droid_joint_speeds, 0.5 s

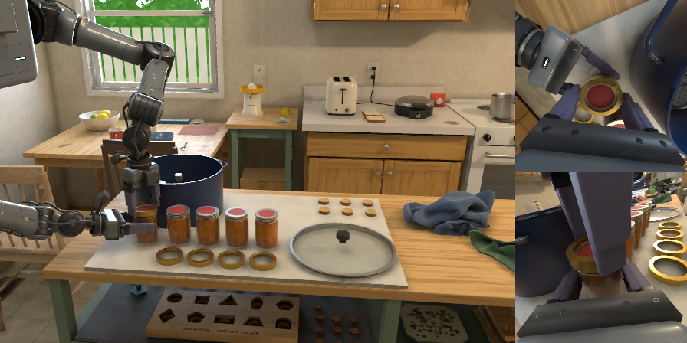R joints 10 15 -81 74 35 4 -152, 389 100 68, 74 64 -20, 65 -76 0, 68. L joints 69 25 -104 99 -70 -22 138, 386 99 120, 1 0 -100, 40 92 0, 73. Torso joints 710. Base. Camera 985 -994 665, -22 91 -34, 97 23 0

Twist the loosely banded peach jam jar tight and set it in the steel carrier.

[0.15, 0.11, -0.07, 0.03, -0.25, 0.11, 0.09, 0.38, 0.21, -0.07, -0.29, 0.02, 0.19, 0.16, -1.96, 0.33, -0.002, 0.000, 0.000, 0.000]
